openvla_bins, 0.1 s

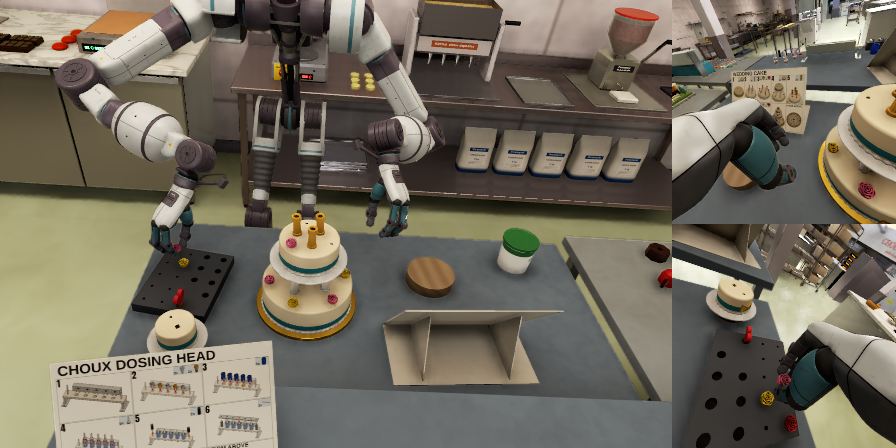R -435 59 1359, -7 79 61, -59 46 -66, 17, tips 22 38 153, 30 75 154, 5 75 154. L 117 5 1371, -34 86 38, -61 -51 61, 37, tips 22 -29 154, 30 -87 155, 6 -87 154. Base. Camera 1021, 8 -79 -61

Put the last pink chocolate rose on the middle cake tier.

141 126 116 128 124 125 4 128 128 128 128 128 128 128 128 128 128 128 128 128 128 128 80 128 128 128 128 128 128 128 128 128 128 128 128
